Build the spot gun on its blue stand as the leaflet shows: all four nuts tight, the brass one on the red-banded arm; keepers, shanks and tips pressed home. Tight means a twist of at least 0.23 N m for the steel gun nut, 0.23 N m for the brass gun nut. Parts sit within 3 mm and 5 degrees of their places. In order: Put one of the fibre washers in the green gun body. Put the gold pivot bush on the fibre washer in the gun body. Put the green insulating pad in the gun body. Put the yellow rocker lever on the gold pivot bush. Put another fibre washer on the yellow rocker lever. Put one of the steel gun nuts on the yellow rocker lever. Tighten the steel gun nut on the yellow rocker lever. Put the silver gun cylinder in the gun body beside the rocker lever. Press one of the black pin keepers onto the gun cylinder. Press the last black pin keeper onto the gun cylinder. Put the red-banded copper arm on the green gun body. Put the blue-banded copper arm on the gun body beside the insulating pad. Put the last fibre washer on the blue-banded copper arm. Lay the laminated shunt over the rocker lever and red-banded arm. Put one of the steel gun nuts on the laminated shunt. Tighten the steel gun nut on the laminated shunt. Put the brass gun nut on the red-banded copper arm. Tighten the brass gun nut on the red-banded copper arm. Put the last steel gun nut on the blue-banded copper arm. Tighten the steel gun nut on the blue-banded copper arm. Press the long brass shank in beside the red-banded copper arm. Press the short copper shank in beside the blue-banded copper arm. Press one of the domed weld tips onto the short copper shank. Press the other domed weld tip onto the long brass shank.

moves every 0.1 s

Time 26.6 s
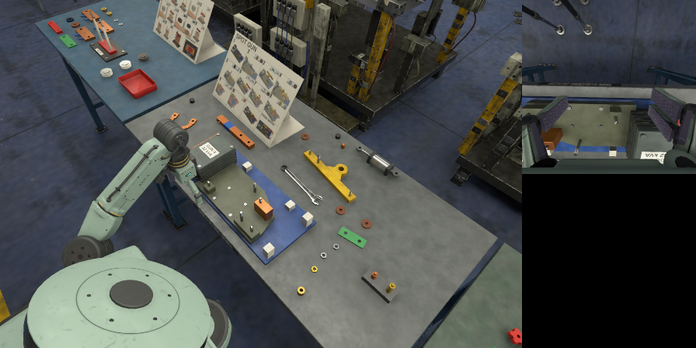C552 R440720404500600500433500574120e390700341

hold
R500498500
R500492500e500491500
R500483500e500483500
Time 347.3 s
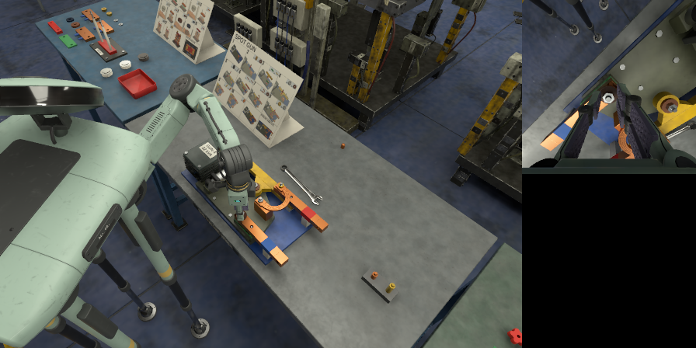C552 R483726389500600501492499600025e440675468

R500500499500441500500e502502500
R501500499499442500500e500499499
R501500500500441500500e500500500
R500500500500442500500e501502500
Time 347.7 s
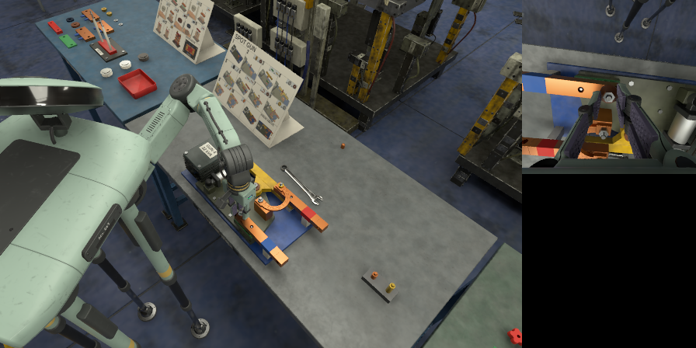C552 R483726389500600500419500559025e440675468

R500500499500446500500e501501500
R500500499500466500500
R500500500500488500500
R500500500500498500500
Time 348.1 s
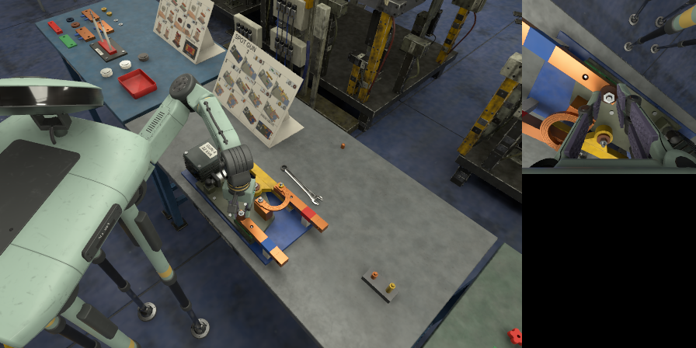C552 R483726389500600500402500521025e440674468

hold
hold
R500500500500501500482
hold
hold
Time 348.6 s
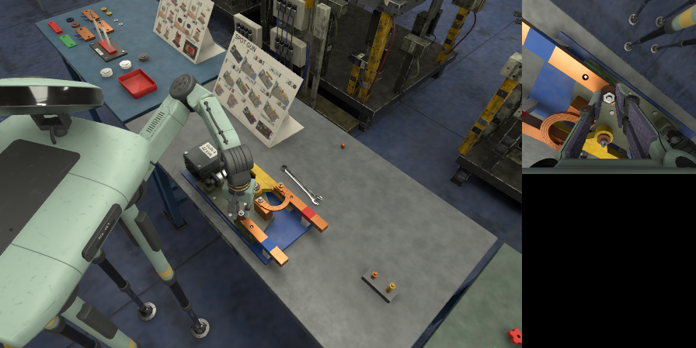C552 R483726389500600500402500521018e440674468

R500500500500504500500
R500500500500523500500
R500500500500542500500
R500500501500551500500
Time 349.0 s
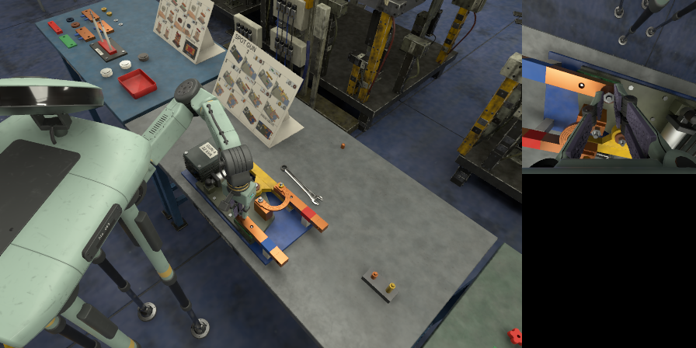C552 R483726389500600500420500560016e443680468

R500500501500553500500e506515502
R500500501500554500500e502506501
R500500501500553500500e498498501
R500500501500553500500e500502501
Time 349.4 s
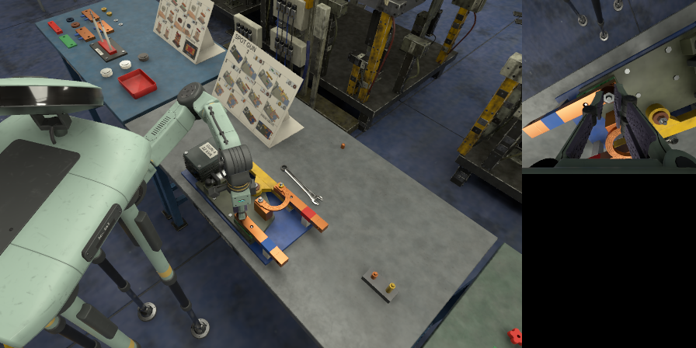C552 R483726389500600500487500599016e444683468

R500500501500553500500e499500501
R500500501500555500500e499501501
R500500501500554500500e498499501
R500500502500554500500e500502500
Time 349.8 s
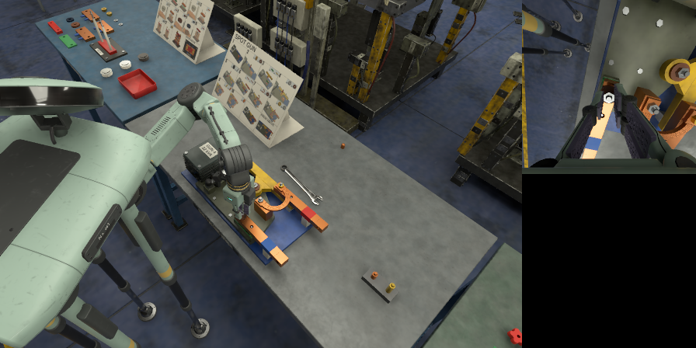C552 R483726389500600500563500578016e444684469

R500500502500554500500e499500501
R501500502500553500500e498497500
R501500501500554500500e500500500
R501500501500553500500e500500500
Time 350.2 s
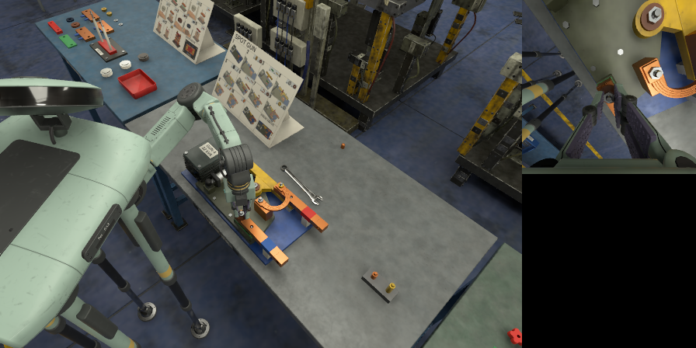C552 R483726389500600499600500509016e444684469

R501500501500554500500e501502500
R501500501500554499500e499497499
R501500501500553499500e501502500
R501500501500554499500e500500500
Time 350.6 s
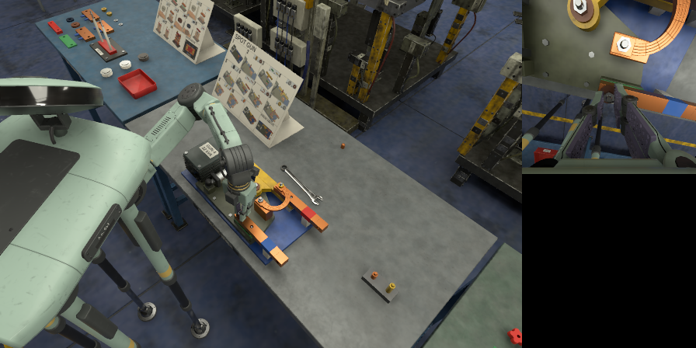C552 R483726389500600499576500435016e444684469

R501500501500555499500e500501500
R501500501500554499500e498497500
R501500500500554500500e501501500
R501500500500553500500e501501500
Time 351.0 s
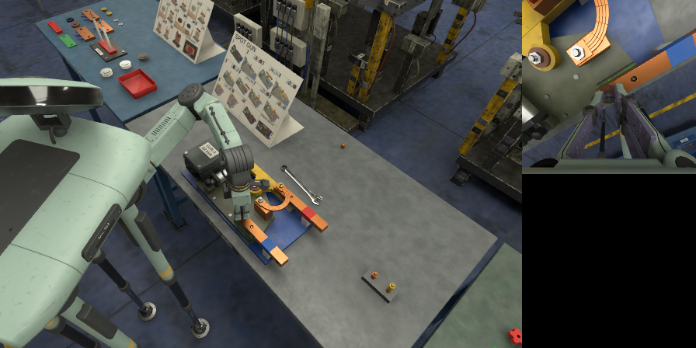C552 R483726389499600500505500400016e445684468

R501500500500554499500e499498500
R501500500500554499500e499499500
R501500500500549500500e504508500
R501500500500532500500
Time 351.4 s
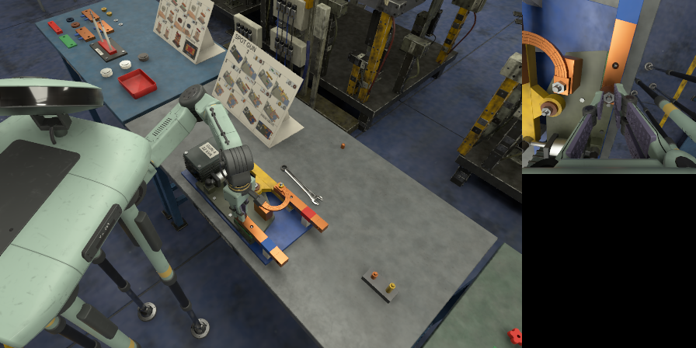C552 R483726389499600500440500420016e445685468

hold
hold
hold
R501500500500500500514
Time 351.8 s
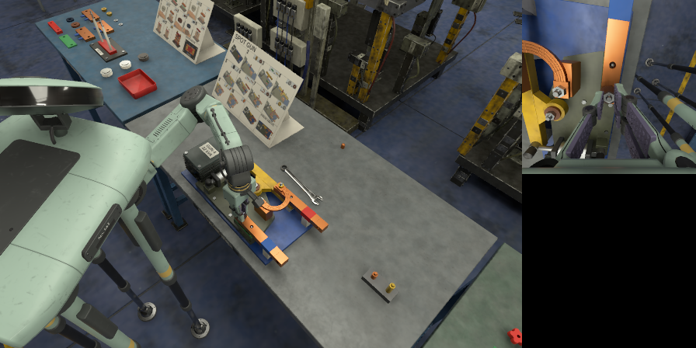C552 R483726389499600500433500426016e446686468

R501500500500499500509
hold
R500500500500495499500
R500500500500476499500e493489502
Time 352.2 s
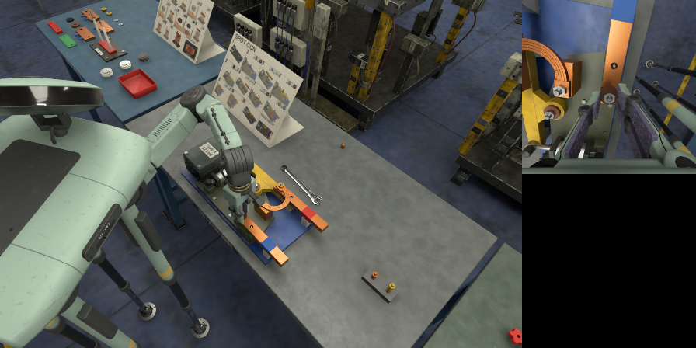C552 R483726389500600500439500421025e446686468

R500500501500454500500
R500500501500443500500e486474500
R500500500499443500500
R500500501499442500500e492487499
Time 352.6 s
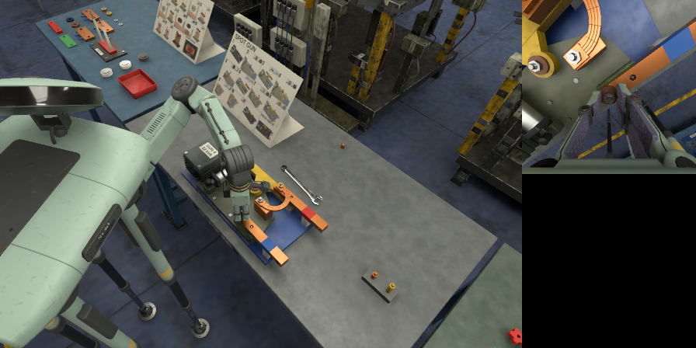C552 R483726389500600500517500401025e441677468

R500500501500441500500e498498501
R500500501500442500500e498497500
R500500500500442500500e499500501
R499500500500442500500e501503501
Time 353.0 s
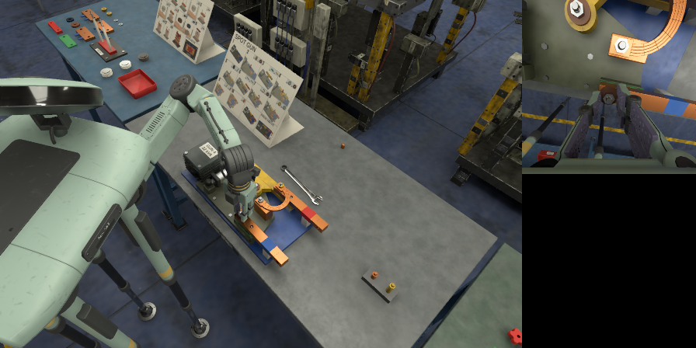C552 R483726389500600500580500440025e440675468

R499500500500441500500e500500500
R499500500500442500500e499499500
R499500500500442500500e499500500
R500500500500441500500e500500500
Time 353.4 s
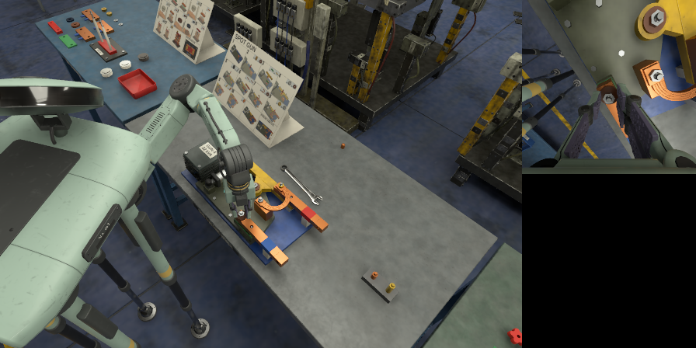C552 R483726389500600500594500533025e440676468

R500500500500442500500e501500500
R500500499500442500500e500499500
R499500499500442500500e501501500
R500500500500441500500e500500500
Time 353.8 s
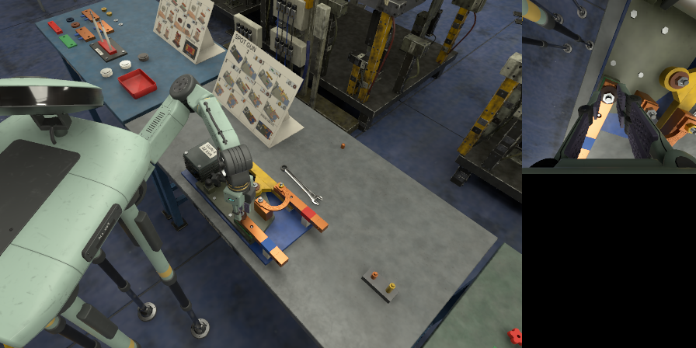C552 R483726389500600500545500589025e440676468

R500500500500442500500e499498500
R500500499500442500500e501502501
R500499499500442500500e501500500
R501500499500443500500e500498499
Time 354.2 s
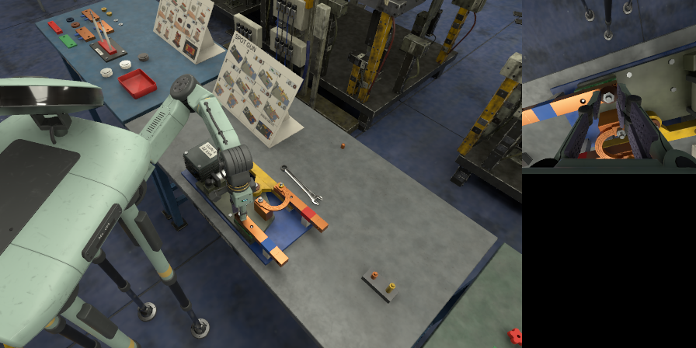C552 R483726389500600500461500592025e440675468

R500500499500442500500e502503500
R500500499500442500500e500499500
R501500500500445500500e500500500
R500500500500466500500
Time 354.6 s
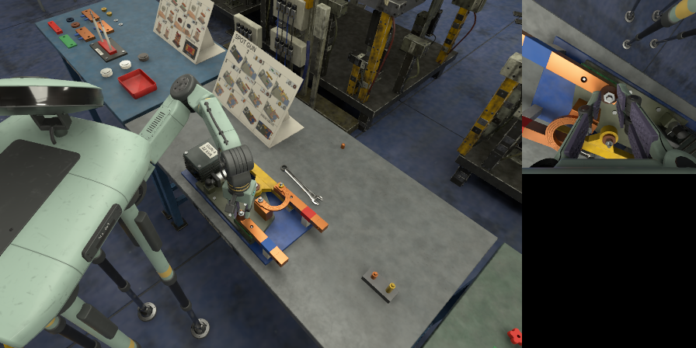C552 R483726389500600500403500525025e440675468

R500500500
hold
hold
R500500500500500500482
hold
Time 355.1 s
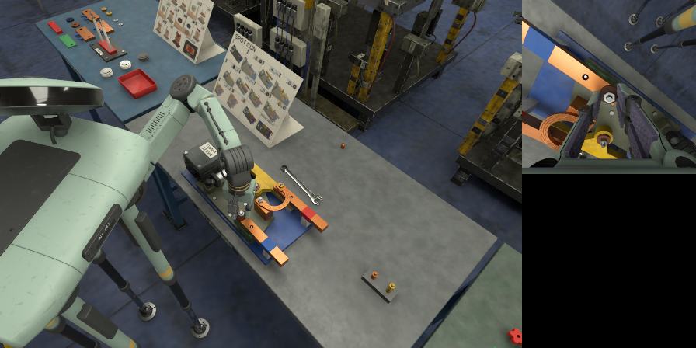C552 R483726389500600500402500521024e440675468

R500500500500501500500
R500500500500505500500
R500500500500523500500
R500500500500542500500
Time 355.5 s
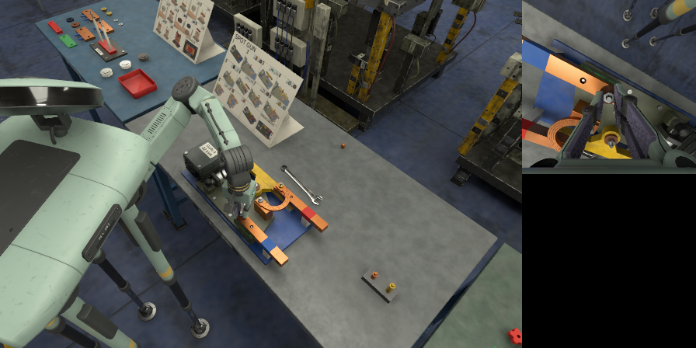C552 R483726389500600501410499543017e441677468

R500500500500552500500
R500500500499553500500e505513502
R500500501499554500500e502507501
R500500501500553500500e499500501
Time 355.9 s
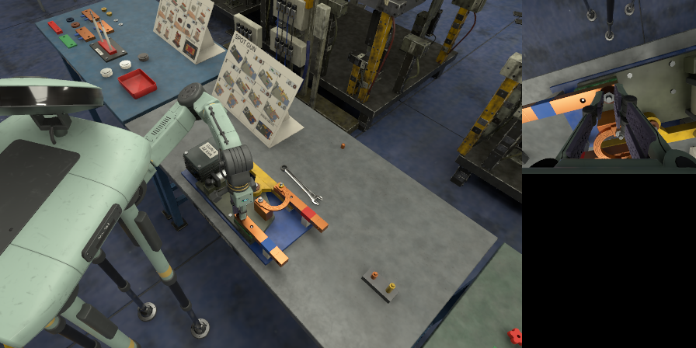C552 R483726389500600500468500595016e445684468

R500500501500555500500e499500501
R500500501500553500500e498498501
R500500501500553500500e500502501
R500500501500553500500e500502501
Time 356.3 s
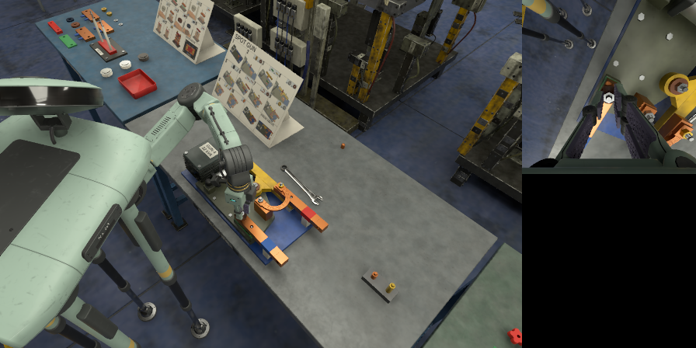C552 R483726389500600500546500589016e444684469

R500500501500555500500e498498501
R500500502500554500500e498500502
R500500502500554500500e499501501
R501500502500553500500e500502501
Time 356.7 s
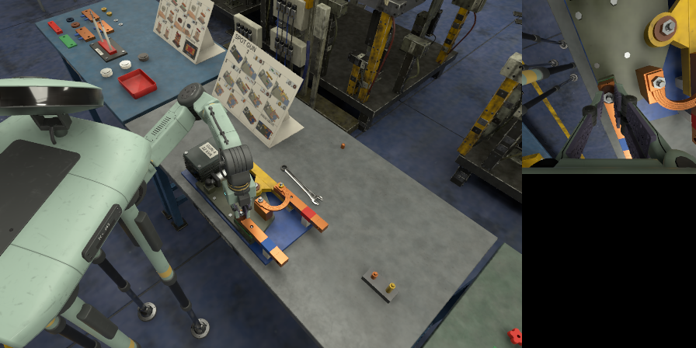C552 R483726389500600500592500538016e444684469

R501500501500554500500e498497501
R501500501500554500500e500501501
R501500501500553500500e500500500
R501500501500554499500e500501500
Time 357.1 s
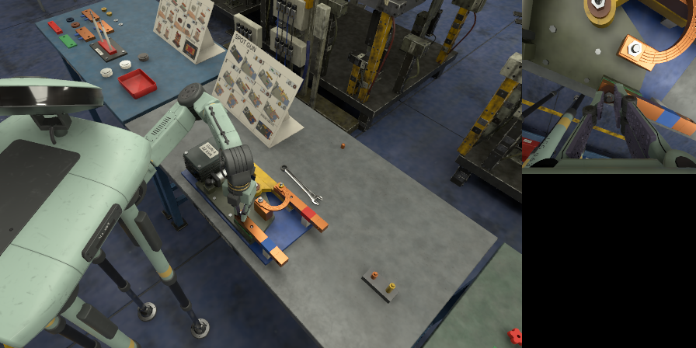C552 R483726389500600500587500451016e444684469

R501500501500554499500e499498500
R502500501500554500500e501501500
R502500501500553500500e500500500
R502500501500553499500e501503500
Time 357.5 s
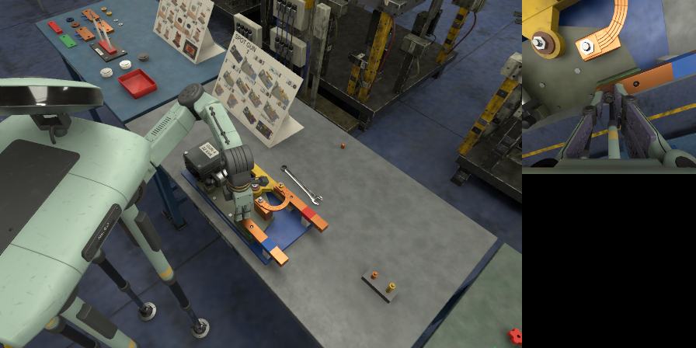C552 R483726389499600500525500403016e445684468

R501500500500553499500e500500500
R501500500500554499500e498496500
R501500500500553500500e500499500
R501500500500551500500e505510500
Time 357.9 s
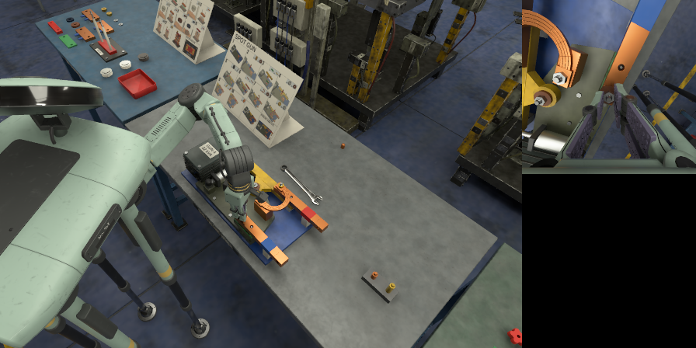C552 R483726389499600500448500414016e445684468

R501500500500532500500
hold
hold
hold
R501500500500500499515
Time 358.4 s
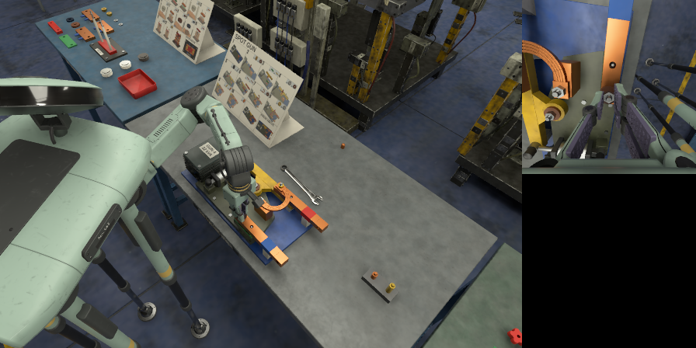C552 R483726389499600500433500426016e446687468

R501500500500499499509
hold
R500500500500495500500
R500500500500475500500e494488501
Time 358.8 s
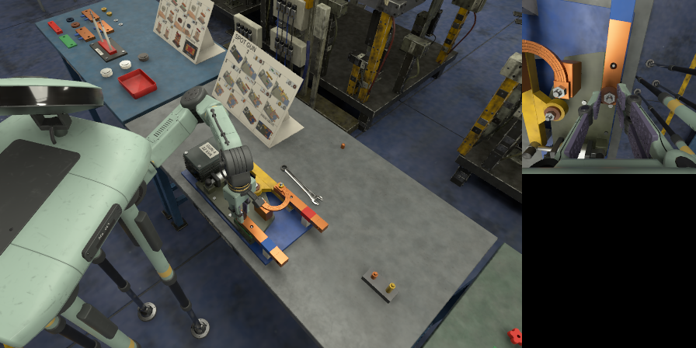C552 R483726389500600500435500424025e446687468

R501500501500454500500e488478501
R501500501500444500500e486474500
R500500500499443500500
R500500500499442500500e492487500
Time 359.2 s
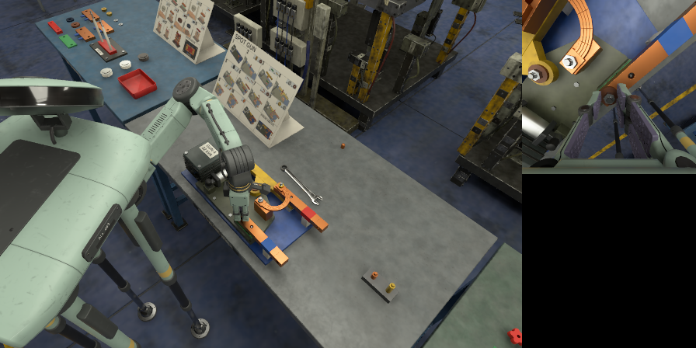C552 R483726389500600500505500400025e441677468

R499500501500441500500e495493500
R499500501500441500500e498498501
R500500500500441500500e501504502
R500500500500441500500e500500500
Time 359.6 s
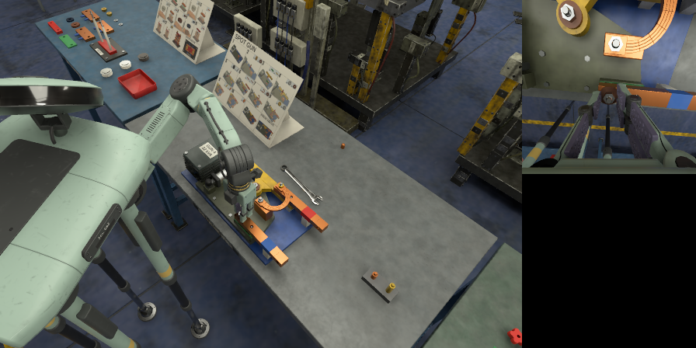C552 R483726389500600500580500440025e440676468

R499500500500442500500e499499500
R499500500500443500500e501503501
R500500500500442500500e499499500
R500500500500442500500e499499500
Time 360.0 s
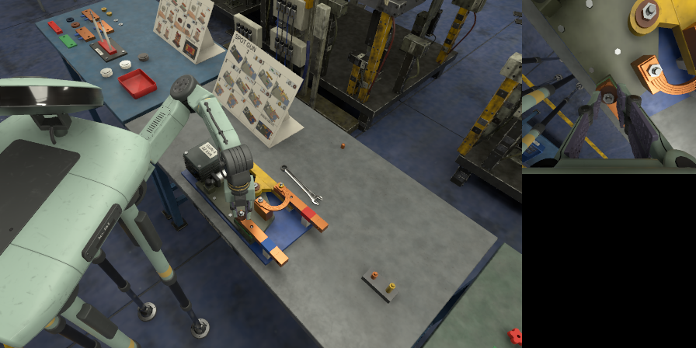C552 R483727389500600500597500523025e440676468

R499500500500442500500e501503501
R499500500500442500500e500499500
R500500500500442500500e500499500
R500500499500442500500e501502501
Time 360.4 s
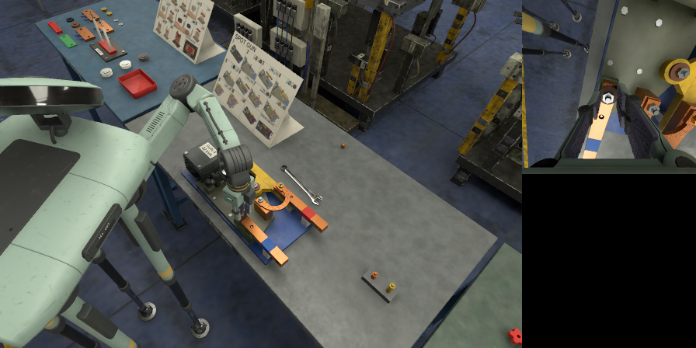C552 R483726389500600500546500589025e440675468

R500500499500441500500e501500499
R500500499500442500500e501500499
R500500499500442500500e500499500
R500500499500443500500e500500501
